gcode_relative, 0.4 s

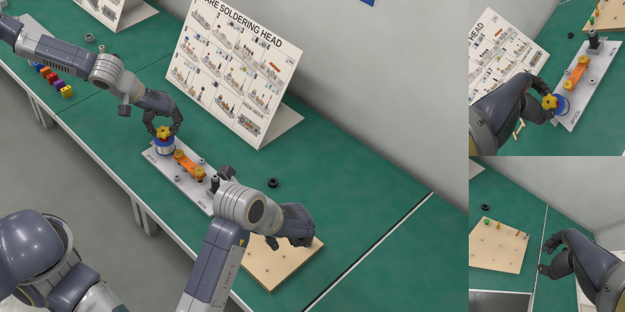R 482 -393 191, 0 1 -100, 97 -25 0, 29, tips 15 24 125, 24 69 125, 6 69 125, -10 40 66, -21 39 59. L 548 103 89, -1 1 -100, -87 49 1, 30, tips 15 -25 124, 24 -69 125, 6 -69 125, -10 -43 56, -22 -42 51. Base. Camera 10 -756 1097, 45 49 -74, 73 -68 0

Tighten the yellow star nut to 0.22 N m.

T1 G91 G1 X0.1 Y0.3 Z0.1 A0.0 B0.0 C0.0 S29.6
T2 G91 G1 X0.0 Y-0.8 Z0.1 A0.1 B-0.3 C-28.9 S14.6
